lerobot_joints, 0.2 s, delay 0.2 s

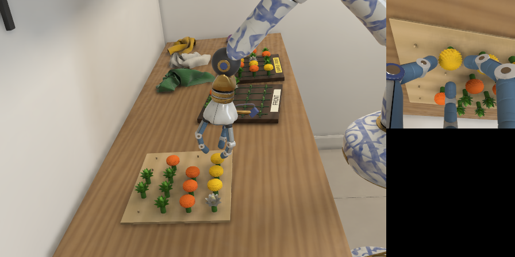R joints -11 34 -11 103 13 34 -78, 570 28 72, 18 3 -98, 34 93 9, 42, tips 0 -29 147, 26 14 147, -25 14 147. Torso joints 511. Base. Camera 469 1045 663, 14 -88 -45, -99 -10 -11
{"j1.pos": -10.7, "j2.pos": 34.4, "j3.pos": -10.7, "j4.pos": 102.9, "j5.pos": 13.4, "j6.pos": 33.6, "j7.pos": -77.6, "grip.pos": 30, "thumb_x.pos": 0.0, "thumb_y.pos": -29.1, "thumb_z.pos": 146.6, "index_x.pos": 25.5, "index_y.pos": 14.4, "index_z.pos": 146.6, "middle_x.pos": -25.4, "middle_y.pos": 14.4, "middle_z.pos": 146.8, "t1.pos": 511.4, "forward.pos": 0.0, "left.pos": 0.0, "turn_left.pos": 0.0}

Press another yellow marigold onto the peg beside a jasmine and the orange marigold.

{"j1.pos": -9.8, "j2.pos": 36.9, "j3.pos": -9.6, "j4.pos": 103.3, "j5.pos": 13.9, "j6.pos": 30.6, "j7.pos": -78.2, "grip.pos": 30, "thumb_x.pos": 0.0, "thumb_y.pos": -28.8, "thumb_z.pos": 146.3, "index_x.pos": 25.8, "index_y.pos": 14.5, "index_z.pos": 146.7, "middle_x.pos": -25.3, "middle_y.pos": 14.3, "middle_z.pos": 146.8, "t1.pos": 511.4, "forward.pos": 0.1, "left.pos": 0.2, "turn_left.pos": 0.0}
